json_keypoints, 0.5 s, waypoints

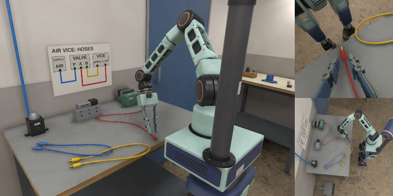R 369 -47 47, -44 15 -89, 32 95 1, 28. Base. Camera -303 623 540, 69 -65 -32, -68 -73 1
{"arm": {"points": [421.1, -65.6, 153.3, 360.8, -69.6, 46.9, 376.3, -24.4, 47.2]}, "base": [0.0, 0.0, 0.000]}

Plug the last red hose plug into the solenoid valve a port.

{"arm": {"points": [405.7, -60.8, 132.8, 345.5, -64.8, 26.4, 361.0, -19.6, 26.7]}}
